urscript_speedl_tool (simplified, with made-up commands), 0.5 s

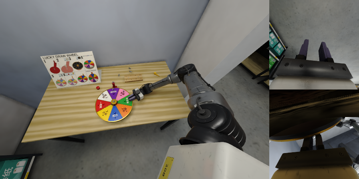R -38 664 347, -86 7 -51, 51 0 -86, 12. L -351 550 -232, 0 100 0, 100 0 -6, 34. Base. Head -56 57. Camera 737, 0 83 55, 100 0 0

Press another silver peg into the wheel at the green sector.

right: speedl(in_tool([-0.003, -0.098, -0.009, 0.00, 0.00, 0.00]), a=5)
right: rq_move(254)
left: speedl(in_tool([0.000, 0.000, 0.000, 0.00, 0.00, 0.00]), a=5)
left: rq_move(163)
set_base([0.000, 0.000, 0.000])
set_head([0.00, 0.00])
